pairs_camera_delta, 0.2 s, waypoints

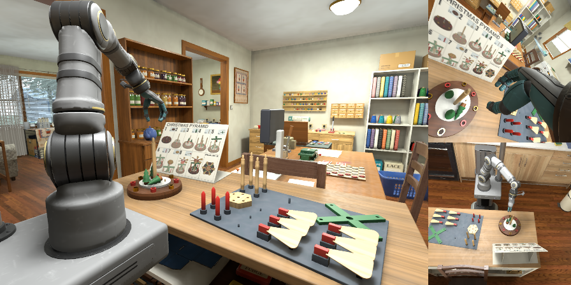R -235 -93 858, -6 98 19, 81 -7 58, 36, tips 13 15 104, 20 64 105, 5 64 105. Base. Camera 1190, 0 -99 -16

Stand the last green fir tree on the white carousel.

position x=-10 y=-3 z=-16 rotation rx=+0.8 ry=+11.7 rz=+3.0 thumb thumb_x=+0 thumb_y=+0 thumb_z=+0 index index_x=+0 index_y=+0 index_z=+0 middle middle_x=+0 middle_y=+0 middle_z=+0 | base forward=+0 left=+0 turn_left=+0.0
